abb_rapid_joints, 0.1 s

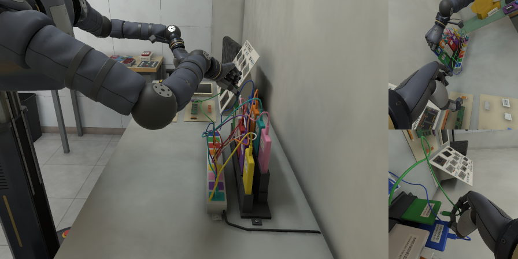R joints 59 12 -75 88 18 -45 -11, 628 106 938, 77 -5 -64, 14 99 9, 0, tips 17 38 107, 19 52 109, 7 45 62, -10 44 55, -22 42 51. L joints 9 72 -16 97 119 -64 -64, 444 348 912, 0 -25 -97, -42 88 -23, 44, tips 15 -6 120, 15 -87 121, 6 -44 74, -10 -40 66, -21 -39 60. Torso joints 706. Base. Camera 382 -842 1265, 9 90 -44, 100 -9 1
T_ROB_R: MoveAbsJ [59.4,12.3,-75.1,88.2,18.2,-45.0,-11.0], vmax, fine, tool0;
T_ROB_R: g_MoveTo 0.0;
T_ROB_R: Set_thumb [17.5,37.7,107.0];
T_ROB_R: Set_index [18.9,52.0,109.1];
T_ROB_R: Set_middle [6.6,44.8,61.8];
T_ROB_R: Set_ring [-10.2,43.7,55.0];
T_ROB_R: Set_little [-21.8,41.8,50.6];
T_ROB_L: MoveAbsJ [9.4,71.7,-15.9,96.8,118.6,-64.3,-64.3], vmax, fine, tool0;
T_ROB_L: g_MoveTo 44.3;
T_ROB_L: Set_thumb [14.8,-6.2,119.7];
T_ROB_L: Set_index [15.0,-86.9,121.1];
T_ROB_L: Set_middle [6.5,-44.0,73.8];
T_ROB_L: Set_ring [-9.9,-40.4,66.0];
T_ROB_L: Set_little [-21.2,-39.2,59.9];
Set_torso [705.5];
Set_base [0.0,0.0,0.0];

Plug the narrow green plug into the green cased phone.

T_ROB_R: MoveAbsJ [60.0,12.3,-75.9,87.7,19.5,-44.5,-12.3], vmax, fine, tool0;
T_ROB_R: g_MoveTo 0.1;
T_ROB_R: Set_thumb [19.4,50.9,99.0];
T_ROB_R: Set_index [21.9,39.1,100.1];
T_ROB_R: Set_middle [6.5,44.8,62.0];
T_ROB_R: Set_ring [-10.4,43.6,55.0];
T_ROB_R: Set_little [-21.7,42.1,50.3];
T_ROB_L: g_MoveTo 44.4;
T_ROB_L: Set_thumb [14.0,-6.9,119.9];
T_ROB_L: Set_index [15.4,-87.1,121.2];
T_ROB_L: Set_middle [5.8,-44.1,73.4];
T_ROB_L: Set_little [-21.6,-39.7,59.3];
